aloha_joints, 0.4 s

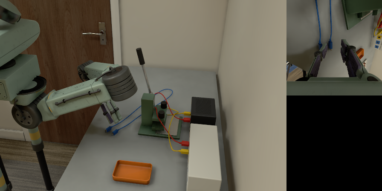R joints 5 112 -90 142 -87 103 70, 462 220 68, 48 -23 -85, 76 -36 53, 40. Torso joints 619. Base. Camera 780 -786 815, -15 84 -51, 98 17 -1
[0.095, 1.958, -1.565, 2.477, -1.512, 1.803, 1.225, 0.33, 0.619, 0.000, 0.000, 0.000]

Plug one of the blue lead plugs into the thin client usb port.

[0.056, 1.951, -1.588, 2.484, -1.508, 1.797, 1.276, 0.33, 0.619, 0.000, 0.000, 0.000]
